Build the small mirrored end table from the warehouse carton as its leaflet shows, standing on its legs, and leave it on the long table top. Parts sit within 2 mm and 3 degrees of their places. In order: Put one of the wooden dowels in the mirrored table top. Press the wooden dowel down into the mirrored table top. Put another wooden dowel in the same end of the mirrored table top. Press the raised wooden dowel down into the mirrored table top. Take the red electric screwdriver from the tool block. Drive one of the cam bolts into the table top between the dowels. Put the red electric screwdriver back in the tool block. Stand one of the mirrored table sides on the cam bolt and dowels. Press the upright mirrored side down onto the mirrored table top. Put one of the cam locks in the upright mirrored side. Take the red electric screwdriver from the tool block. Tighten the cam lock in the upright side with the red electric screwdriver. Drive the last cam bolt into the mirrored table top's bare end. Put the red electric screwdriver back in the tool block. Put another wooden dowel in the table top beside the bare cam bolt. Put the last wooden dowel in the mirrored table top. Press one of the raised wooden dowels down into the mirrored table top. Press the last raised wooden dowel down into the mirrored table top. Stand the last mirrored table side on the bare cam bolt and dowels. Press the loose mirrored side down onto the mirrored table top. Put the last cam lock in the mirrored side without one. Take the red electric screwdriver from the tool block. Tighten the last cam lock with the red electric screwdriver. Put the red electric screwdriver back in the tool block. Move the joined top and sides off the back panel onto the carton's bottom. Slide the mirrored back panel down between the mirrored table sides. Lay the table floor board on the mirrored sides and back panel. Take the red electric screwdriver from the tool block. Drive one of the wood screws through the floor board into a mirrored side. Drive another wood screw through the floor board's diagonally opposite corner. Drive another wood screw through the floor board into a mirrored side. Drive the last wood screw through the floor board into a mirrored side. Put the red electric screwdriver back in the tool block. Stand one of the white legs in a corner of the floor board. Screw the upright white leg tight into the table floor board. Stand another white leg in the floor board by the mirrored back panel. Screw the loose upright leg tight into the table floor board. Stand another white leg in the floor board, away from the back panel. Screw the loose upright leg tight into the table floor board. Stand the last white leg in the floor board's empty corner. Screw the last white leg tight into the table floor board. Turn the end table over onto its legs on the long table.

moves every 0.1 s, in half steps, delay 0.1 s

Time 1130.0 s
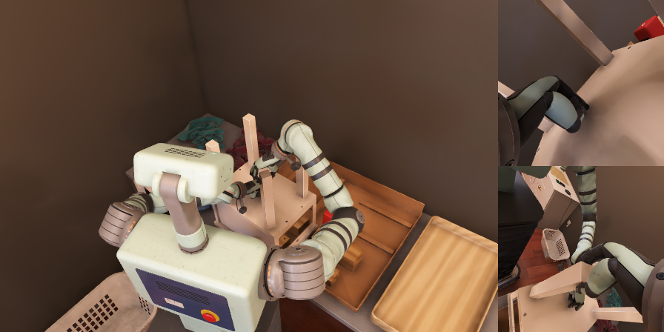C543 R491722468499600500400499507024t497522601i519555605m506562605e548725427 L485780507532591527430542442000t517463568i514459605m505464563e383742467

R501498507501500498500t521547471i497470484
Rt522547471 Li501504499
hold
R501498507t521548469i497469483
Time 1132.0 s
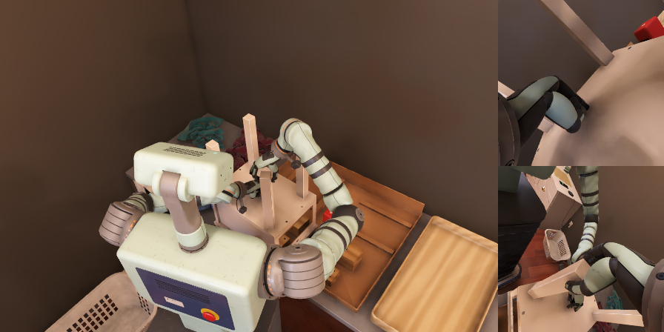C543 R491722469499600500400499506033t515516604i517562605m504562604e548725427 L485780507533591527430542442000t517463568i514459605m505464563e383742467

Rt499487500i500514500m500516501
Rt499492500i500508500m500510500
Rt499496500m500503500
Ri500499500
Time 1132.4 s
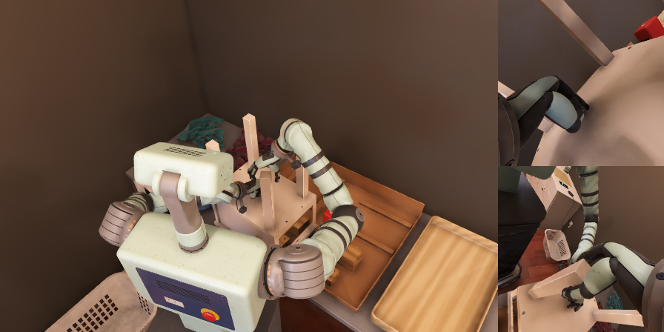C543 R491722469499600500400499506061t514504604i518576606m504577606e548725427 L485780507533591527430542442000t517463568i514459605m505464563e383742467

Rm500498500
hold
R501496503t500501500
R501494503499502497500
R502492505
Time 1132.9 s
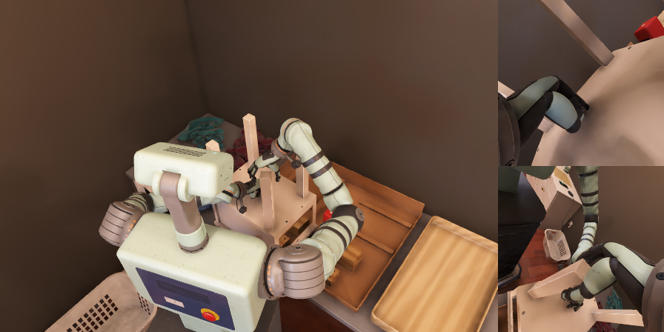C543 R491722469500600500400499506061t513502604i518576606m504576606e548724427 L485780507533591527430542442000t517463568i514459605m505464563e383742467

R502490505
R502490505501502498500
hold
R500498500500500500500 Li501503498
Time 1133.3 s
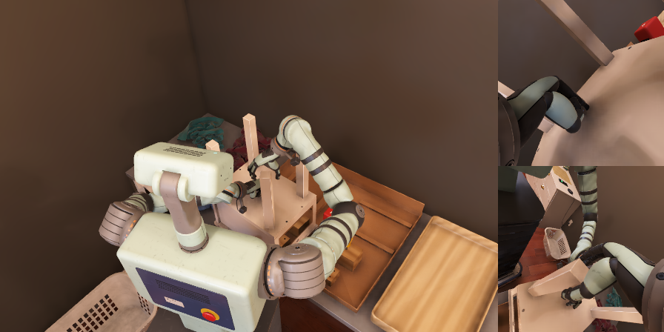C543 R491720470501600500400501507060t513503604i518576606m504576606e548722428 L485780507533591527430542442000t517463568i514459605m505464563e383742467

R500498500 Li501503498
hold
Li500502499
hold
Li500501499
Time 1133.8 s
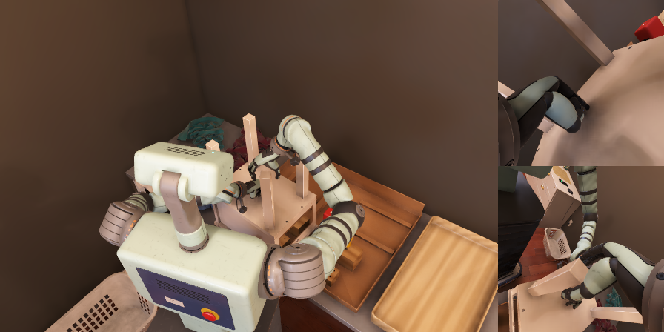C543 R491720471501600500400501507060t513503604i518576606m504576606e548722428 L485780507532591527430542442000t517463568i515460604m505464563e383742467

Li500501499
Li500500499
hold
R494494499 Li500499500
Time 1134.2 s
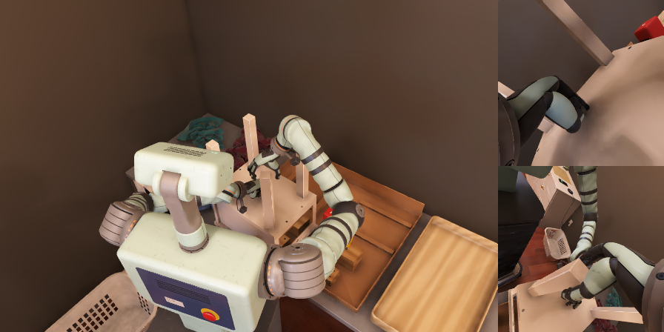C543 R491720470501600500400501507060t513503604i518576606m504576606e548722428 L485780507532591527430542442000t517463568i514460604m505464563e383742467

R485488499499500502500
R482490500 Li499498500
R482496500 Li499498500
R488498501 Li499497500
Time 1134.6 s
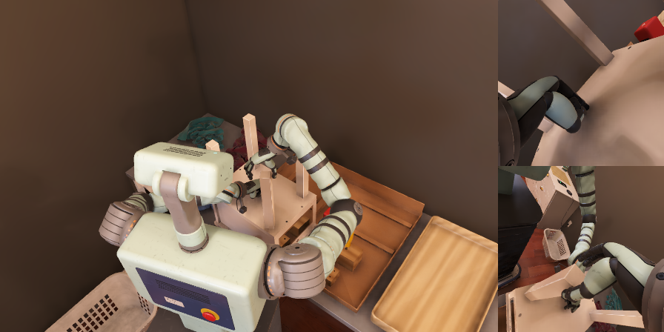C543 R488719470500600500400500507060t513503604i518576606m504576606e547721429 L485780507532591527430542442000t517463568i514459605m505464563e383742467

hold
R493498514500504500500 Li499497500
R487498531500510500500 Li499497500
R476498530500514500500t499504501e471502514 Li499496500
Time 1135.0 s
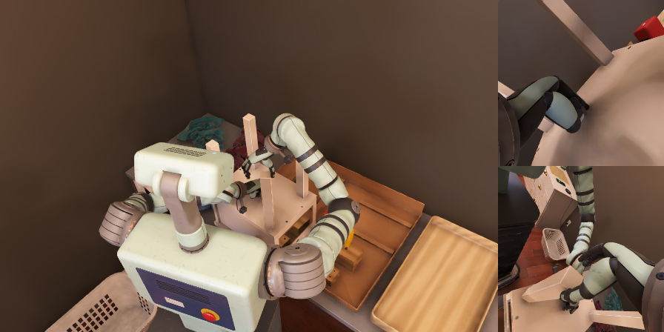C543 R486719472501600500400501509064t514499604i518576606m504576606e546721430 L485780507532591527430542442000t517463568i514459605m505464563e383742467

R465498521502516501500t499506501e469506514
R462496504502516501500e479508507 Li499495501
R467498486500514500500t503508501
R480498472500514500500t505506501
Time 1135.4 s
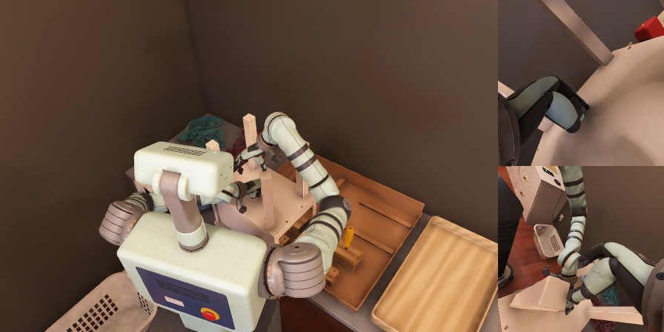C543 R479719476501600500402501520061t508503604i518576606m504576606e540721433 L485780507533591527430542442000t517463568i514459605m505464563e383742467

R495498464499516502500t507502501 Li499495501
R516498468499516502500t506498500 Li499495501
R532498476500516500500t505496500
R540500491500514500500t502494499
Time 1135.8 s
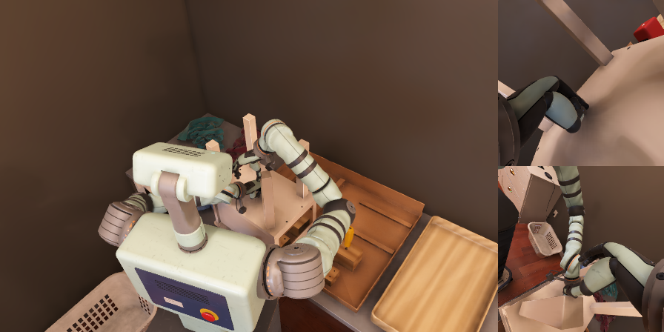C543 R479718469501600500405501531054t514509605i518576606m504576606e543722431 L485780507533591527430542443000t517463568i514457605m505464563e383742467

R543500508499514502500t500493499e521508484
R539498526499514502500t498494499e509506491
R528498538500514500500t496495499 Li499495501
R510500543500514500500t494497500
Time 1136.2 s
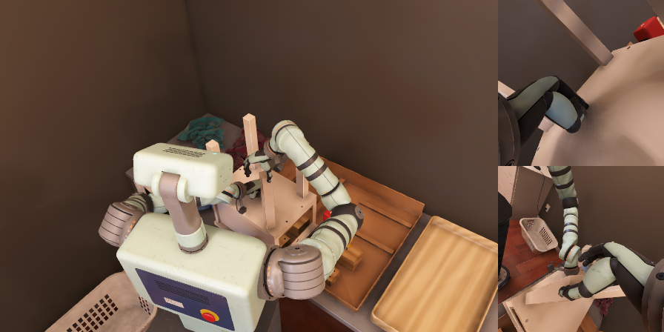C543 R486718471500600500409500541061t519502604i518576606m504576606e548723428 L485780507532591527430542442000t517463568i514457605m505464563e383743467

R492500543500514500500t493500500
R477498533500514500500t494503500
R467498522500514500500t497506500
R463498502500514500500 Li499495501
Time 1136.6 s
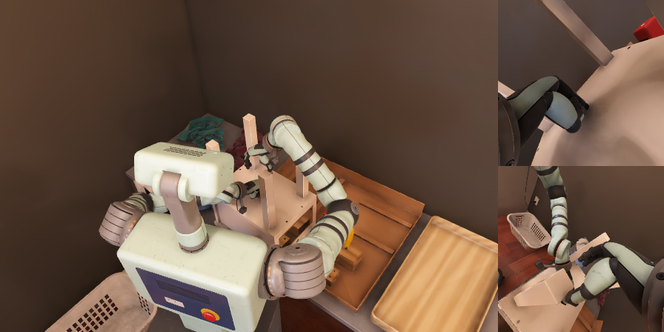C543 R483718479500600499414500552064t508499604i518576606m504576606e544721431 L485780507532591527430542442000t517463568i514458605m505464563e383742467

R467498486500516500500t504505501e488504505
R480498472502516501500t507503501 Li499494501
R496498462502514501500t509500501
R516498463500514500500t509496501
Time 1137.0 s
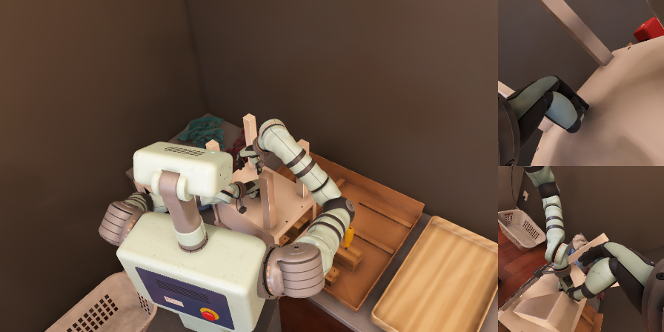C543 R478718475501600500421500561053t511510605i518576606m504576606e544721431 L485781507533591527430542443000t517463568i514457605m505464563e383743467

R532498471500516500500t505493500
R541498489499514502500t502493500
R546500507499514502500t499493499e522504482
R539500524500514500500t497495499e509504491
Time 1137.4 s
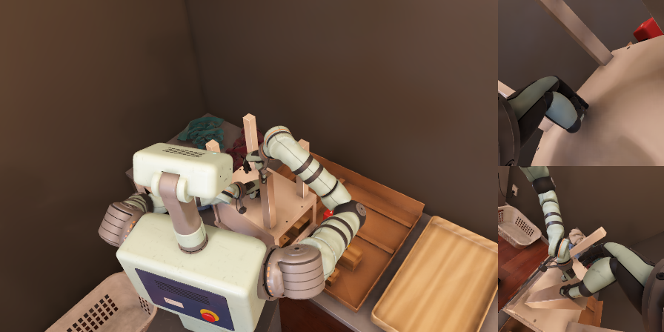C543 R485718471500600500427500568059t518504605i518576606m504576606e549721428 L485781507532591527430542443000t517463568i514456605m505464563e383743467

R527498536500514500500t495496499
R509498540500514500500t494499500
R493498541500514500500t494502500
R480498532500514500500t496505500 Li499496500
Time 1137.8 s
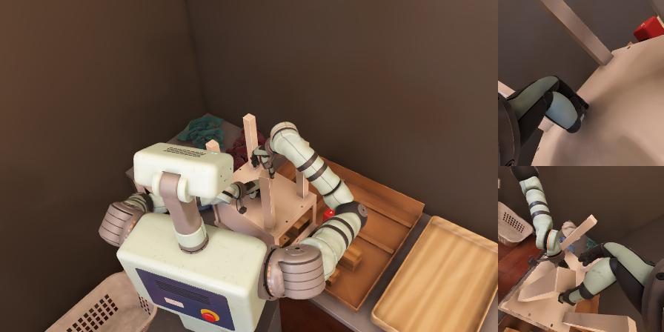C543 R489718478500600500435500576067t513496604i518576606m504576606e550721427 L485780507532591527430542442000t517463568i514457605m505464563e383742467

R468498520500514500500t500506501
R463498502500514500500t503506501e481492515
R468498484500516500500t507505501e488496510
R479498470502516501500t509501501 Li499494501
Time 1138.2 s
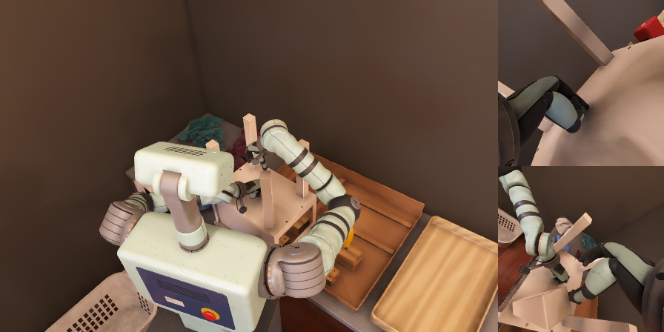C543 R483718481500600499443501582057t505506604i518576606m504576606e546719431 L485780507533591527430542442000t517463568i514458605m505464563e383742467

R495498460502514501500t509496500 Li499494501
R517498461500514500500t506493500
R534500472500514500500t503492499
R543500490500514500500t500493499
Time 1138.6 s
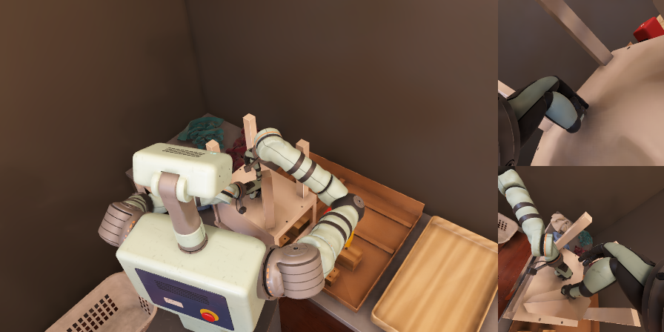C543 R483718474501600500453500588057t517506605i518576606m504576606e549717430 L485781507533591527430542443000t517463568i514456606m505464563e383743467

R544500506500514500500t498495500 Li499496500
R539498521497514501500t496496500e509502491
R528498534498514499500t495499500
R512498539500514500500t494502500 Li499496500
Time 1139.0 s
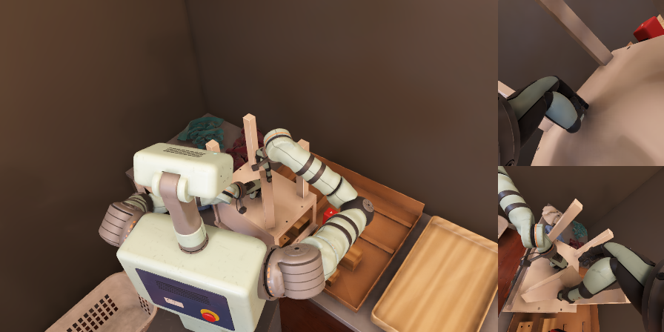C543 R491718476500600500463500593066t517498604i518576606m504576606e554716427 L485781507532591527430542442000t517463568i514457605m505464563e383743467

R494498539500514500500t495505500
R480498532500514500500t498505500
R468500520500514500500t502506501
R464498500502514501500t505504501
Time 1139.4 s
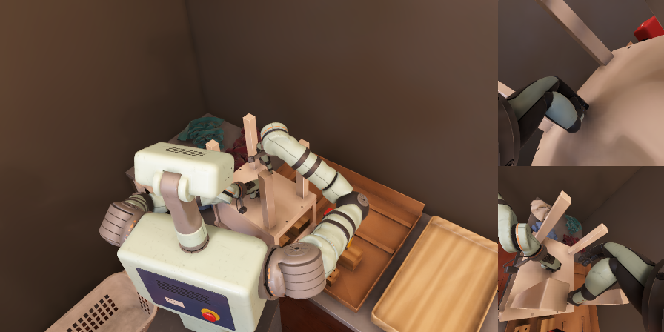C543 R489718483500600499475501597060t505503604i518576606m504576606e550713431 L485780507532591527430542442000t517463568i514458605m505464563e383742467

R467498481502514501500t508502501
R480498468500516500500t509497501
R498498459500516500500t508493500e513482497
R517500461500514500500t504492500
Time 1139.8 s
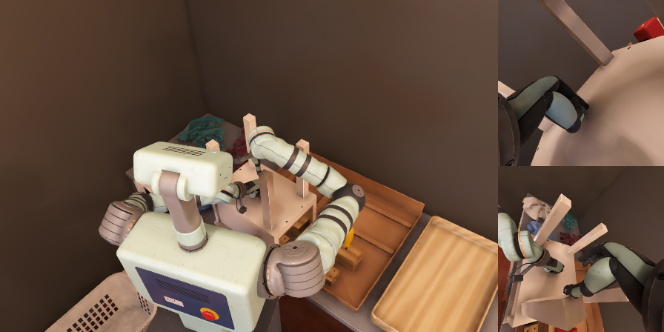C543 R484717479500600500484501599054t515509605i518576606m504576606e549709432 L485781507533591527430542443000t517463568i514457605m505464563e383742467

R532500471500514500500t500493499
R541498489500514500500t498494499
R545498504500514500500t496496499
R539498520500514500500t495498500
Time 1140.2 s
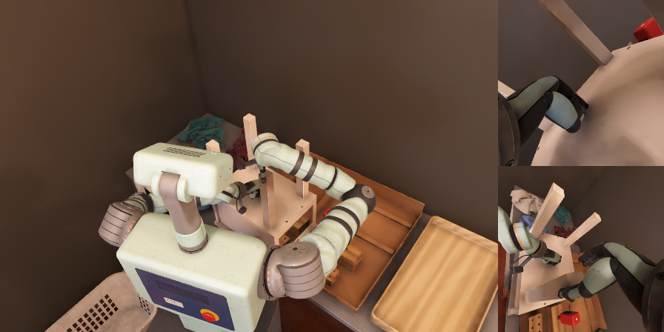C543 R491718474500600500495500600063t518500604i518576606m504576606e555706429 L485781507532591527430542443000t517463568i514457605m505464563e383743467

R529498532498514499500t495501500e500502500
R512498539498514499500t495503500 Li499497500
R494498539500514500500t497505500
R479498530502514501500t501506501
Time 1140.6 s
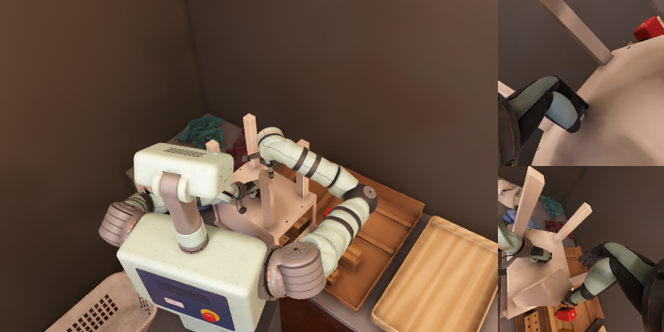C543 R496717480500600500506500600065t509498604i518576606m504576606e556706429 L485780507532591527430542442000t517463568i514457605m505464563e383743467

R468500515500514500500t504505501
R465498498500514500500t507503501
R467498481502514501500t508499500 Li499495501
R481498466502514501500t508494500
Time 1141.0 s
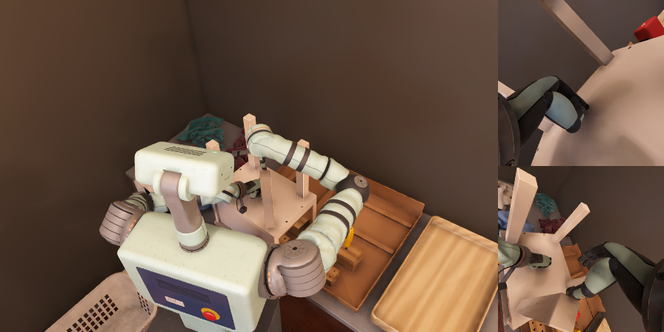C543 R490717483500600500517500599053t510510605i518576606m504576606e551701433 L485780507533591527430542442000t517463568i514458605m505464563e383742467

R499498457500514500500t504492500 Li499495501
R517498461500514500500t501492500e519470489
R530498470500514500500t498494500e523480485
R526498484498510499500t497495499
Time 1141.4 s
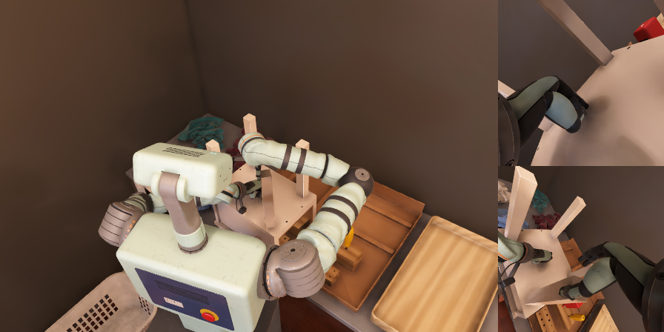C543 R490717475500600501527499596060t518503605i518576606m504576606e553693432 L485781507533591527430542443000t517463568i514456606m505464563e383743467

Rt495498499
hold
Rt496501500
R502500501t496502500
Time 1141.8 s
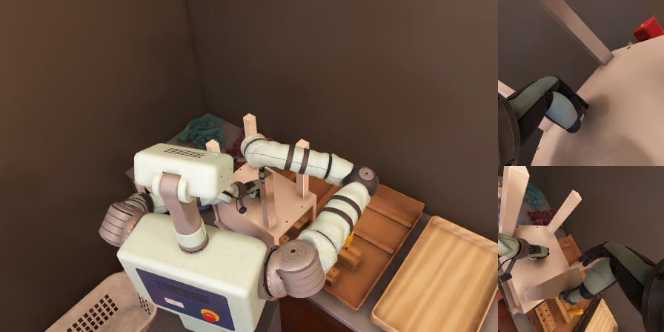C543 R492717473501600500531500595064t514499604i518576606m504576606e555691431 L485781507532591527430542442000t517463568i514457605m505464563e382743467

Rt497503500
Rt497503500
R512498504500502500500t498503501
R528498507500508500500t498503501 Li499497500
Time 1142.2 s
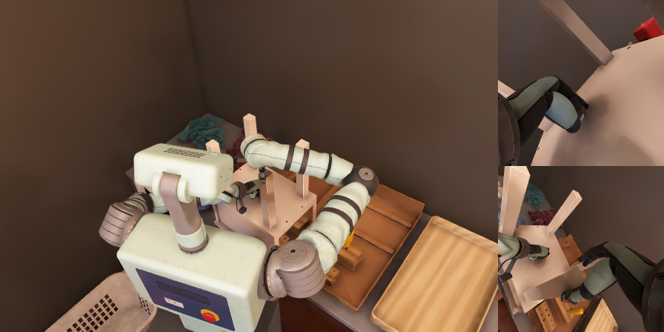C543 R492717473501600500531500595063t512500604i518576606m504576606e555691431 L485781507532591527430542442000t517463568i514457605m505464563e383743467

R538498514499512502500
R534498526499514502500t500505500
R519498534500514500500t501506500
R501498538501514498500
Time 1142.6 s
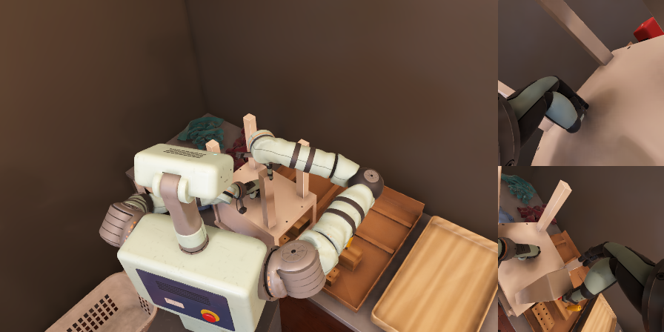C543 R499717477500600500539500592062t510501604i518576606m504576606e558691429 L485780507532591527430542442000t517463568i514457605m505464563e383743467

R486500533501514498500t503504500e471494522
R472498520500516500500t505503501
R465498503502516501500t506500501 Li499497500
R465500485502514501500t506496500e475444510
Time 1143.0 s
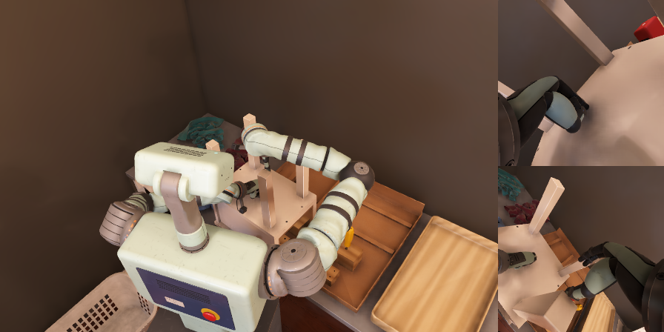C543 R496717482500600499549500587054t510510605i518576606m504576606e552688433 L485780507532591527430542442000t517463568i514458605m505464563e383743467

R475498470500514500500t504493500 Li499496501
R493498461500514500500t501492499
R511496461500514500500t498493500e505446485 Li499496500
R526496466500514500500t497495499e513448478
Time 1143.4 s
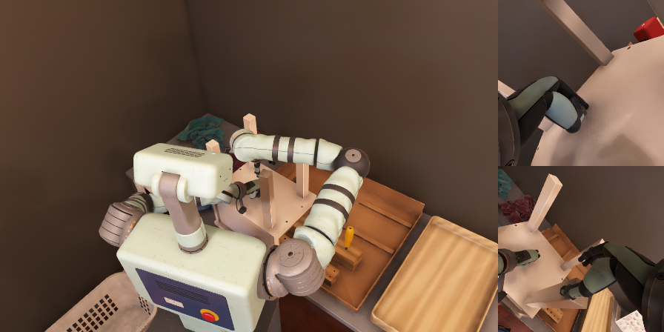C543 R491717476500600500559500581059t517504605i518576606m504576606e548677433 L485781507533591527430542443000t517463568i514457605m505464563e383743467

R537498478498514499500t496497500
R543500494497514501500t495499500
R539496511499514502500t495501500 Li500498500
R530498524500514500500t496503500
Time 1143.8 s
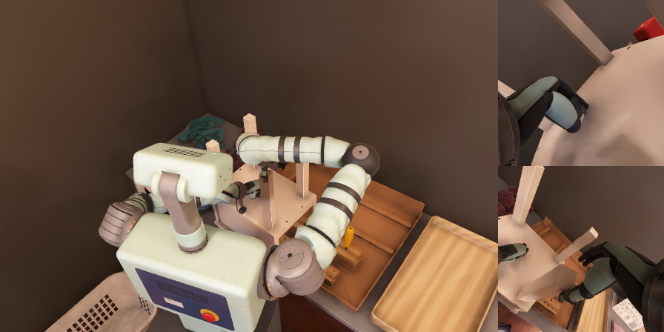C543 R499717472500600500567500574066t513498604i518576606m504576606e552669429 L485781507532591527430542443000t517463568i514456606m505464563e383743467

R517498533500514500500t498505500
R500498536500514500500t501506500
R486498529500514500500t504506501e465478516
R471500517501514498500t506504501e456466516
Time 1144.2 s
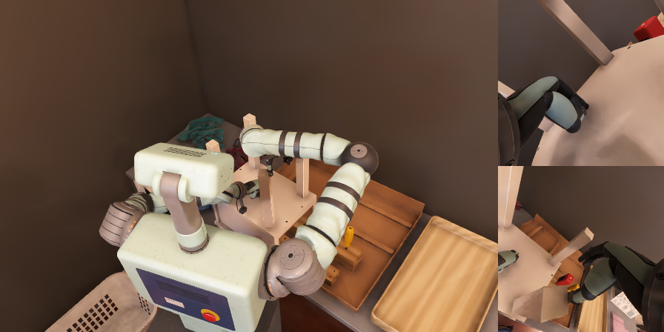C543 R501717478500600500575500567060t507503604i518576606m504576606e551669429 L485780507532591527430542442000t517463568i514458605m505464563e383743467

R466500501501514498500t507500501e454462513
R468500484500514500500t507496500e458456504
R477498471500514500500t504493500e464450496
R490496462500514500500t500493500e474446485
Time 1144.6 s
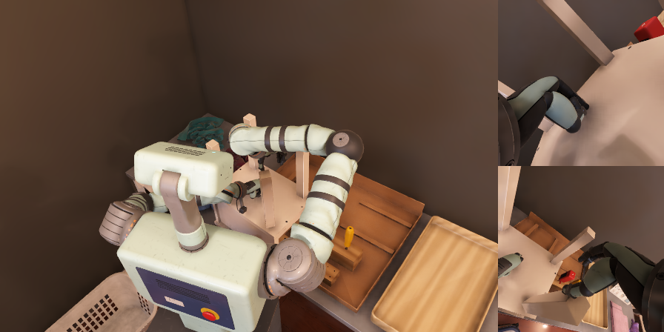C543 R495717478500600500581500558055t516508605i518576606m504576606e542661431 L485780507533591527430542442000t517463568i514458605m505464563e383743467

R508496462500514500500t498494500e482446478 Li499496500
R525498468498514499500t496495499e492450471
R532496480497514501500t495498499e498458472 Li499497500
R534498495499514502500t495501500e500470478
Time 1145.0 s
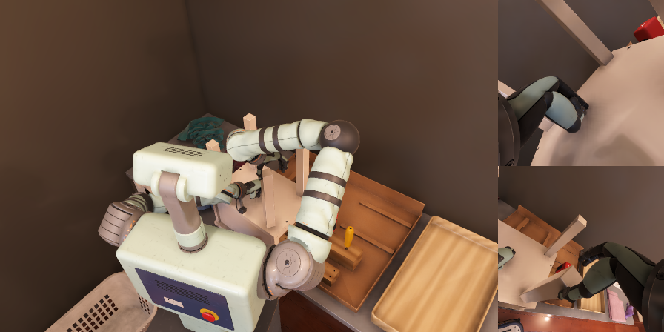C543 R497716470501600500587499549064t516499604i518576606m504576606e538649427 L485781507533591527430542443000t517463568i514456605m505464563e383742467

R532498507500514500500t496503500e496478485
R528498516500512500500t497504500e493488492
R518498522500512500500t499505500e487492500
R507498526500512500500t501505501e479494507 Li500498500
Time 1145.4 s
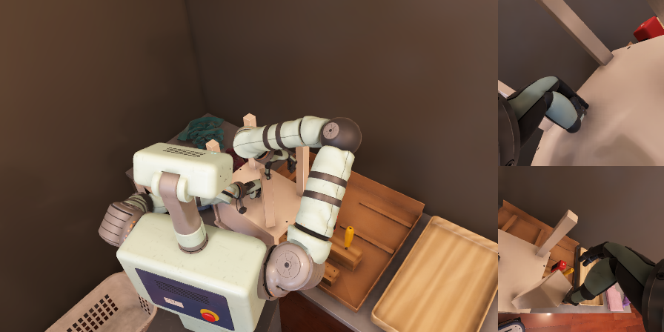C543 R503716471500600500592500540063t509500604i518576606m504576606e538644423 L485781507532591527430542443000t517463568i514456606m505464563e383743467

R497498523500512500500t504504501e471492508
R488500519500510500500e464492509
R482500513500510500500t506500500e461490507
R479498507500510500500t506497500e460488505
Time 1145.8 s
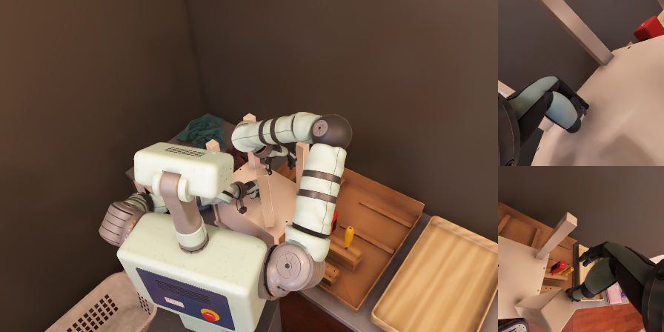C543 R501716476500600500595500531055t510508605i518576606m504576606e530642425 L485780507532591527430542442000t517463568i514457605m505464563e383742467

R479500498500510500500t505495500e463488502 Li499498500
R483500494501508498500t503494500e469488500
R490498493t500494500e479490498 Li499497500
R497498496t498494500e492494498
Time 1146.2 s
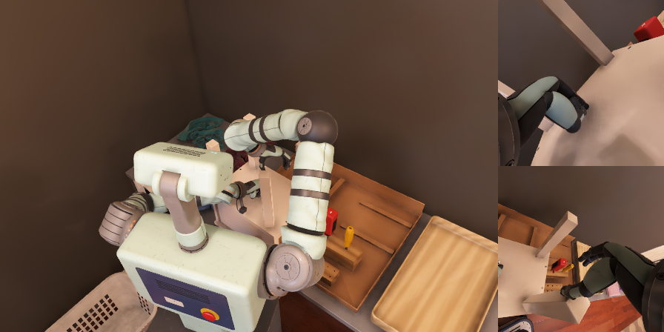C543 R498716476500600501597499526058t517505605i518576606m504576606e525640425 L485780507533591527430542442000t517463568i514458605m505464563e383743467

R499498502t497495499e493498501
R496498513t496497499e485500504
R490498520499500502500t496498499e477502506
R488500521e475502505
